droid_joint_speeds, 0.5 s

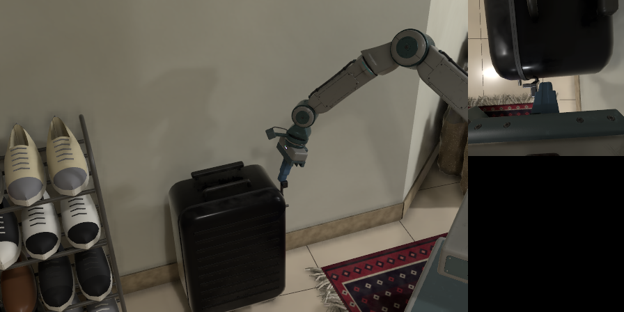R joints 25 60 33 85 -24 31 -39, 694 14 486, 22 24 -95, 76 -65 0, 0. Torso joints 195. Camera 13 1352 1587, 45 -70 -56, -86 -51 -5

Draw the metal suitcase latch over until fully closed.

[-0.10, -0.08, -0.09, 0.27, -0.02, -0.24, 0.15, 1.00, 0.000]
